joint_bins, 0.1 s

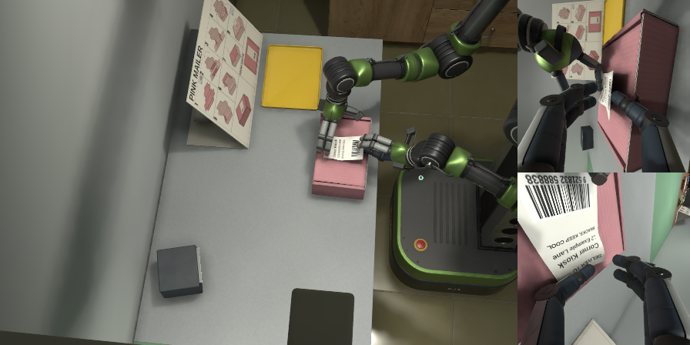R joints -24 13 97 6 -105 -52, 519 82 103, 16 72 -67, 14 66 74, 25, tips 0 -21 145, 12 21 147, -12 21 146. L joints -25 -33 131 1 -66 7, 407 76 114, 88 -34 -32, -33 3 -94, 19, tips 0 19 146, 12 -17 147, -12 -17 147. Torso joints 617. Base. Camera 518 962 1831, 10 -41 -91, -99 -10 -6

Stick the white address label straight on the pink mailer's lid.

128 128 128 128 128 128 118 128 128 128 128 128 128 128 128 128 128 128 128 128 128 128 6 128 127 127 128 128 128 128 128 128 128 128 128 128
